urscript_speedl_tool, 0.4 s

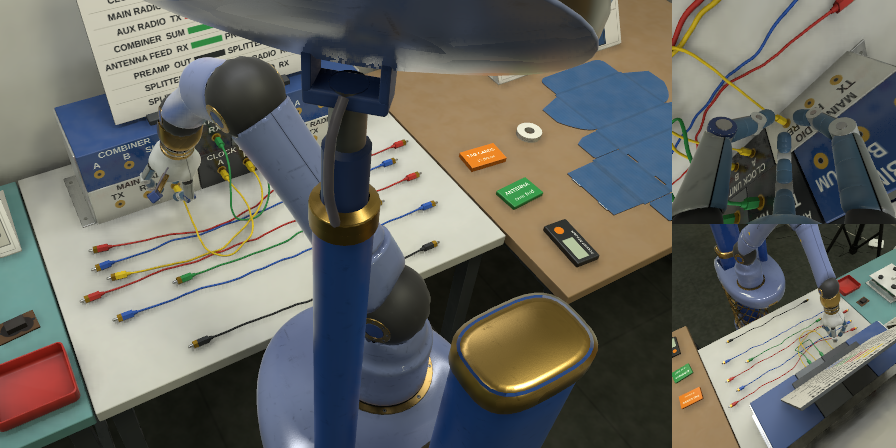R -303 928 960, -26 92 28, -66 -38 65, 25, tips 0 -21 146, 18 10 146, -17 10 147. Base. Camera 1024, 1 73 68, 100 -2 0

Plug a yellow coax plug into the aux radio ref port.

speedl(in_tool([0.101, -0.026, -0.012, 0.22, 0.24, -0.64]), a=5)
rq_move(210)
set_thumb([0.000, 0.000, 0.000])
set_index([0.000, 0.000, 0.000])
set_middle([-0.003, 0.000, 0.001])
set_base([0.000, 0.000, 0.000])
